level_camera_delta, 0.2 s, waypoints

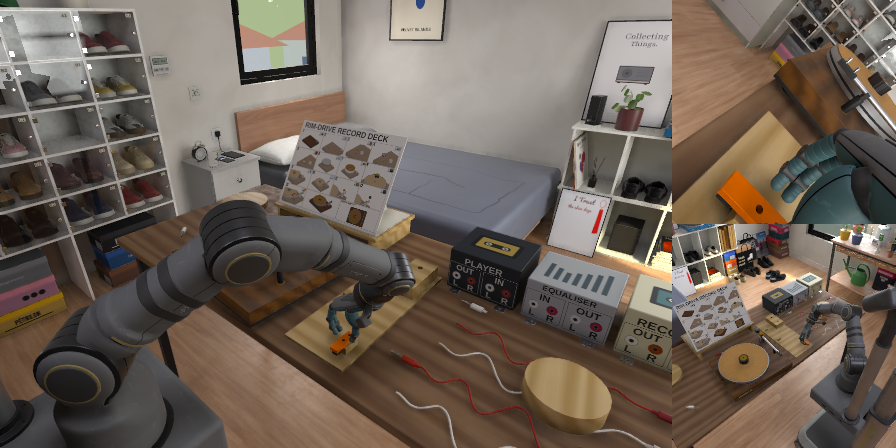R 6 586 664, 0 100 0, -76 0 65, 29, tips 13 19 104, 18 60 105, 4 60 105. Base. Camera 1417, -1 44 90, 100 2 0

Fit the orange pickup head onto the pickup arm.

R500512501500501500493t500507499i500495500m500497500 B500500500
